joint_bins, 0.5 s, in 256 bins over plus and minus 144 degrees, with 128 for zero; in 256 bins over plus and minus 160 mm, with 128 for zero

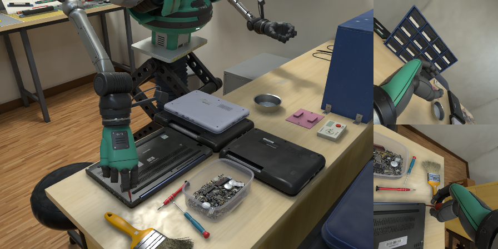R joints 29 111 -60 89 -86 35 -149, 321 -675 85, -24 7 -97, 74 -64 -23, 10, tips 16 32 124, 24 58 125, 6 56 124, -10 44 56, -22 42 50. L joints -66 59 31 137 41 22 95, 363 212 207, 37 -93 -2, -93 -36 -3, 42, tips 15 -18 124, 23 -75 126, 6 -75 125, -10 -40 66, -21 -39 60. Torso joints 230. Base. Camera 765 -1092 584, -47 72 -51, 84 54 -2

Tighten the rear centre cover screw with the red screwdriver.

125 127 132 128 122 133 145 2 128 128 128 128 128 128 128 128 128 128 128 128 128 128 128 128 128 128 128 128 128 128 112 128 128 128 128 128 128 128 128 128 128 128 128 128 128 128 128 128 128 128
